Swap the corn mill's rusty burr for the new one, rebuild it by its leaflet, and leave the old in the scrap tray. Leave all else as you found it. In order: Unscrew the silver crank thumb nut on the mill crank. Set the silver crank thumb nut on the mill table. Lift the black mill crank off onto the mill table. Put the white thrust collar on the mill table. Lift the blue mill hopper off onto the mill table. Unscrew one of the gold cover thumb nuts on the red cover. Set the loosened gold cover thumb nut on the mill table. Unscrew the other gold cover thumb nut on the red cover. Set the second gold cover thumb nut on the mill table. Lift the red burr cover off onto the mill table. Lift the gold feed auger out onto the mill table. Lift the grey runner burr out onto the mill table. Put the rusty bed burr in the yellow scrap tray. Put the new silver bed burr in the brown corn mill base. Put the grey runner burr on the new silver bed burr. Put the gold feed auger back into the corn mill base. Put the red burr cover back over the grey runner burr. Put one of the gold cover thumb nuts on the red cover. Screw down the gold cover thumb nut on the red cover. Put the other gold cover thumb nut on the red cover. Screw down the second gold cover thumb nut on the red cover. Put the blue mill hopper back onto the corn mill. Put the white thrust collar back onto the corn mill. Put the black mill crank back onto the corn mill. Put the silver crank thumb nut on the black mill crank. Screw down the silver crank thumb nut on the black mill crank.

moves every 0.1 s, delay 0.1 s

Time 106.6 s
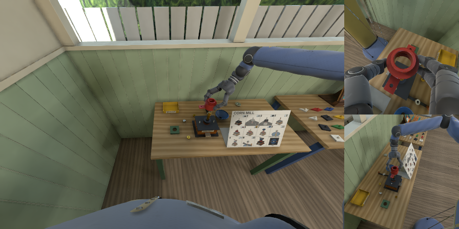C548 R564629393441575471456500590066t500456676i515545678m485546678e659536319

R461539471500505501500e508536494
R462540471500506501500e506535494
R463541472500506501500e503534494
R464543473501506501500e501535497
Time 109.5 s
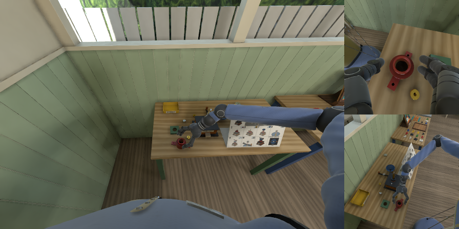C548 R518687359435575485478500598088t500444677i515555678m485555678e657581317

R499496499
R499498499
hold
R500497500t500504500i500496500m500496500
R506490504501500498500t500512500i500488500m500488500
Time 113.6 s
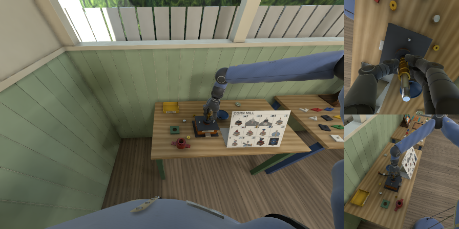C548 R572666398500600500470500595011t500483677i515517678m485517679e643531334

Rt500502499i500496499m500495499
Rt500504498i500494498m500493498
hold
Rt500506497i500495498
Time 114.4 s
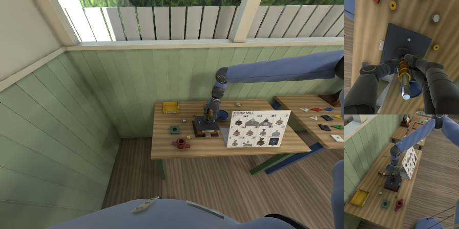C548 R572664397500600500470500596008t500485676i515515678m485516678e643530333

R499453499i500494498e501475494
R499450500t500509496i500493497m500492497e503476492
R499450499t500510496i500492497m500491497e502476492
R499450500e501475492
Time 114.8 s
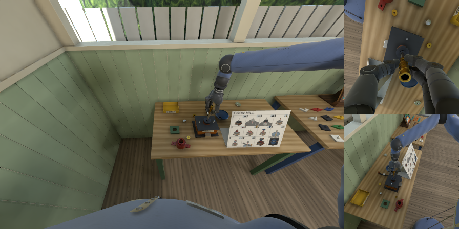C548 R572646398500600501470499596007t500485676i515515678m485515678e645520330

R497455499e497477495
R485479498
R472505498
R465531499
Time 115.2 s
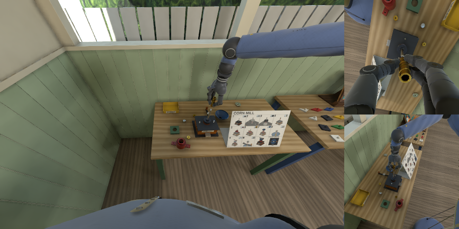C548 R571629398500600501471499596007t500486676i515515678m485515678e644511328

R465544499e478527525
R467551497e479532524
R468551496e480534522
R469551496e478533521
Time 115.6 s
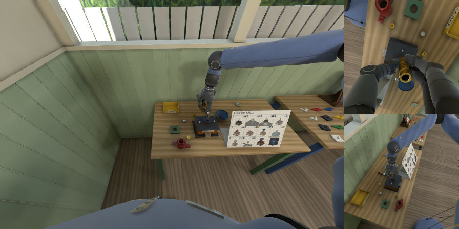C548 R556647397500600499470501596007t500486676i515515678m485515678e635521338

R470552497e477536520
R471554497e478538518
R473554498501499501500e478538516
R475552498
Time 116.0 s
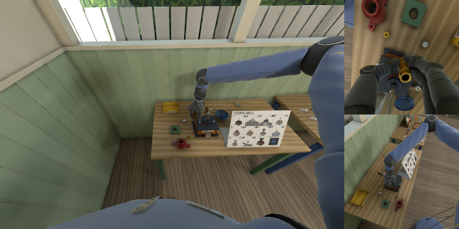C548 R543670396501600499470501595007t500486676i515515678m485515678e624535347

R478549498
R485543498e484534508
R491533498e490524504
R496523498e494518502
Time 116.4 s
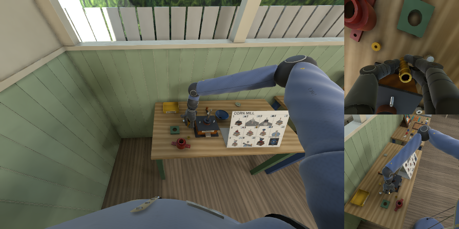C548 R534692396500600499469501595007t500486676i515515678m485515678e614550352

R498517498
R499508500
hold
hold
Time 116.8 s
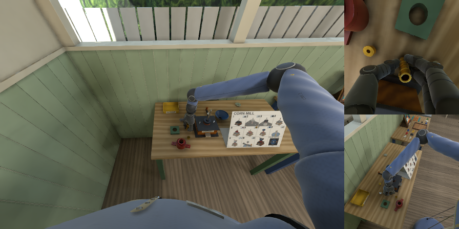C548 R534701396500600500469500595007t500485676i515515677m485515678e613556353

hold
Rt500505498i500496499m500496498
Rt500501500i500499500m500500501
R499498499t500498500i500501500m500502500
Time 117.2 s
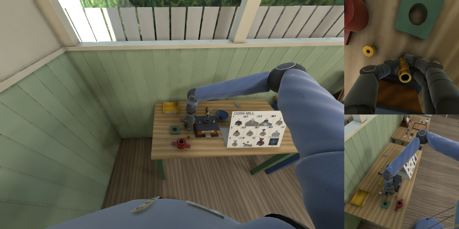C548 R534701396500600500469500595007t500485676i515515678m485515678e613556353

R499495499t500497500i500503500m500503500
R499484499t500497499i500504499m500504499
R499472499t500492500i500509500m500507500
R499462500t500484500i500516500m500515500e505477499
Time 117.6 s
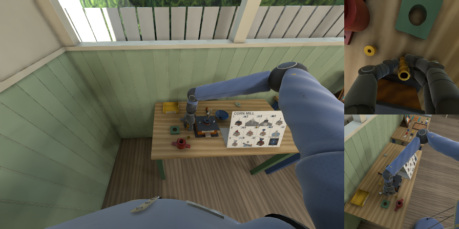C548 R534698396500600500469500595013t500482676i515518678m485518678e614555353

R501456500500501500500t500478500i500522500m500521500e508472497
R503451500499506504500t500482500i500517500m500518500e522476489
R506449500498511509500e535478481
R512454500499515514500e548481471
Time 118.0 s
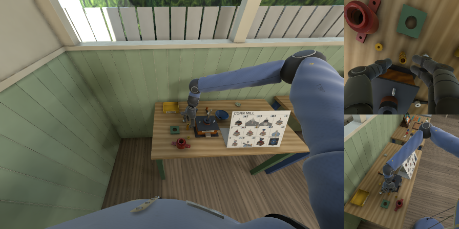C548 R534679396497600501473499596054t500461676i515538678m485538678e620543350

R515457501500518517500e559490462
R518462499501519518500e563504455
R520464500503520518500e562511450
R521470500504520518500e560516446
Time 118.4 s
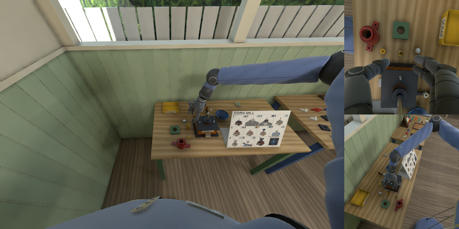C548 R539661396475597505498495600062t500457676i515541678m485542678e642538335

R521472500505520518500e557518443
R523473499507520518500e553519439
R525475499509520517500e550519437
R527476499510520517500e544520435
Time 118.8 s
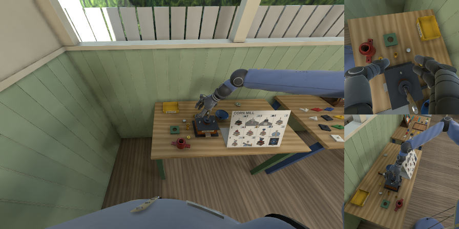C548 R547650397458588519526491596062t500457676i515541678m485542678e666543312

R532476499512521516500e542519430
R537476499514521515500
R538482499513519513500
R532501499510515510500
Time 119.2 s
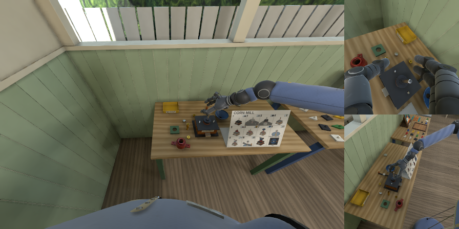C548 R561637398449570550559486580062t500457676i515541678m485542678e682550285

R522521500507509506500
R510535501504504503500e502519490
R503543500502502501500e499517500
R499545498e496520505
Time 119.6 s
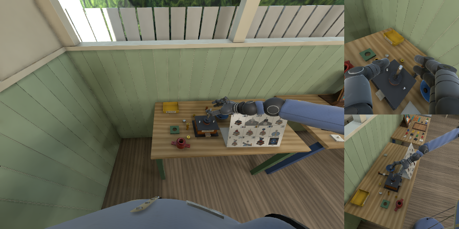C548 R571644399451560564571485569062t500457676i515541678m485542678e687557273

R500542498e497519504
R499535497e496517505
R499525498e497512504
R499513498
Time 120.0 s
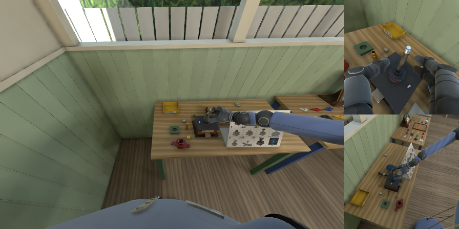C548 R571662398451559564571484568062t500457676i515541678m485542678e685565276

R499503499
hold
hold
R497508499
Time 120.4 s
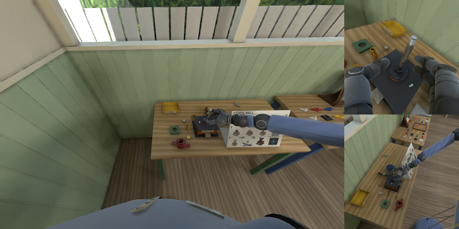C548 R571666398451559565571484568062t500457676i515541678m485542678e685567276

R495518499500499500500
R495520499
R497517498
R499511498
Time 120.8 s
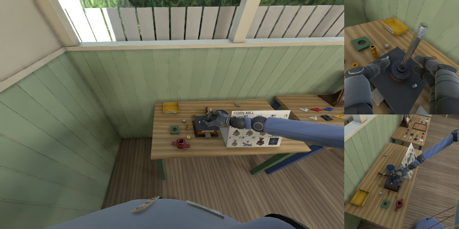C548 R570672398451559564571485569062t500457676i515541678m485542678e683570278

R499506498
hold
hold
hold
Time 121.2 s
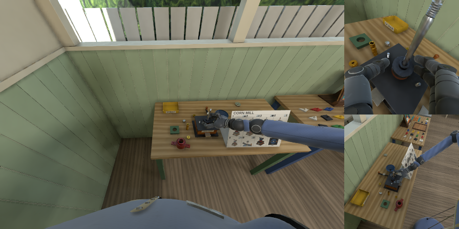C548 R570676398451559564571484569062t500457676i515541678m485542678e683572279

Rt500511500m500485501
Rm500488502
Rm500490503
Rt500505500m500489503
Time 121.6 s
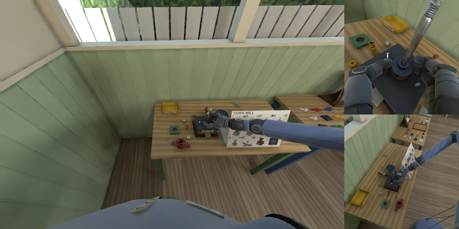C548 R570676398451559564571484569053t500465677i515541678m485539681e683572279

R498499499t500508499m500488502
Rt500510499m500486500e500497502
Rt500512498
Rt500513498
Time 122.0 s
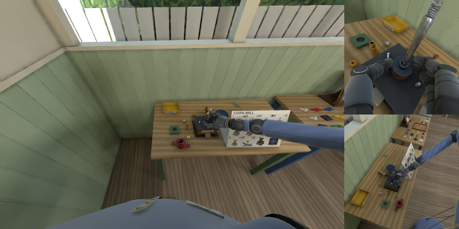C548 R570676398451559564571484569051t500467677i515541678m485539684e683572279

Rt500514497
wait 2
R499497500
R499494499
R499486499
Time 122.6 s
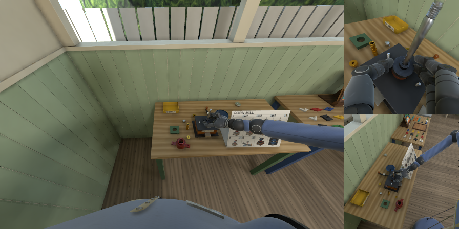C548 R570676398451559564571484569050t500468677i515541678m485540685e683571279

R499477499
R499472500
R499472500
R499471499e503488495
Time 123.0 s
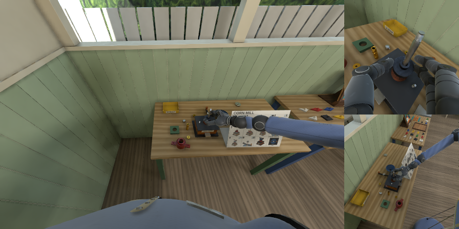C548 R570668397451559564571484569049t500469677i515541678m485541685e684568277

R499471500e504488494
R499472500e504488494
R499472500e502489496
R499472500e503488495
